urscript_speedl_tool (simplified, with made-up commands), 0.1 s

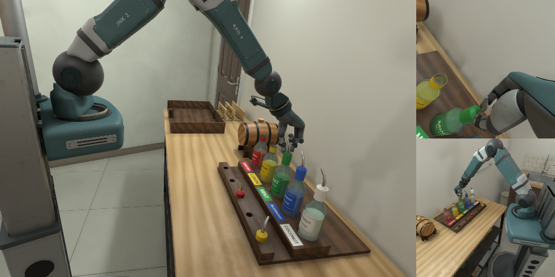R 292 319 717, 4 99 -13, 95 0 30, 6, tips 15 32 124, 15 61 125, 7 44 74. Base. Camera 540, 3 39 92, 100 -8 0

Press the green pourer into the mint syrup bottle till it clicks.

speedl(in_tool([0.005, -0.003, 0.039, 0.00, 0.00, 0.00]), a=5)
rq_move(242)
set_thumb([0.000, 0.000, 0.000])
set_index([0.000, -0.016, 0.006])
set_middle([0.000, 0.000, 0.000])
set_base([0.000, 0.000, 0.00])
